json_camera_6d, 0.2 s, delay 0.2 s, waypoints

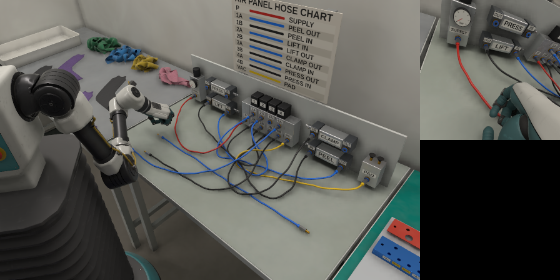R -201 -72 1406, 1 63 78, 96 -22 16, 6, tips 17 32 107, 18 63 108, 7 43 75, -10 40 66, -21 39 59. Base. Camera 854, -7 -77 -63
{"arm": {"position": [-0.201, -0.072, 1.406], "rotation": [-0.271, -0.747, 0.607, 0.963, -0.218, 0.161], "gripper": 0.006, "thumb": [0.017, 0.032, 0.107], "index": [0.018, 0.063, 0.108], "middle": [0.007, 0.043, 0.075], "ring": [-0.010, 0.040, 0.066], "little": [-0.021, 0.039, 0.059]}, "base": [0.000, 0.000, 0.000]}

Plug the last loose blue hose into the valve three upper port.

{"arm": {"position": [-0.201, -0.073, 1.409], "rotation": [-0.267, -0.749, 0.607, 0.964, -0.214, 0.160], "gripper": 0.007, "thumb": [0.017, 0.032, 0.107], "index": [0.017, 0.063, 0.108], "middle": [0.007, 0.044, 0.074], "ring": [-0.010, 0.040, 0.066], "little": [-0.022, 0.039, 0.059]}, "base": [-0.043, 0.001, -0.054]}
